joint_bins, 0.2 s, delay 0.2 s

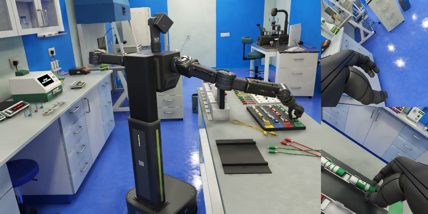R joints 116 108 -127 56 105 -39 -3, 277 -786 39, 17 14 -97, 63 -77 0, 4, tips 13 27 104, 13 51 105, 5 37 54, -8 35 48, -18 35 44. L joints 78 126 -87 133 56 -62 66, 280 531 135, 0 1 -100, -67 -74 0, 36, tips 13 -15 105, 20 -64 105, 6 -64 105, -8 -34 55, -18 -33 50. Torso joints 745. Base. Camera -1220 -1184 614, 69 64 -32, 66 -75 -6

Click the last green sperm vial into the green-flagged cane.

123 129 136 132 123 125 133 25 128 127 128 128 129 128 128 128 130 128 128 129 127 129 128 128 128 128 128 128 128 128 114 128 128 128 128 128 128 128 128 128 128 128 128 128 128 128 128 128 128 128
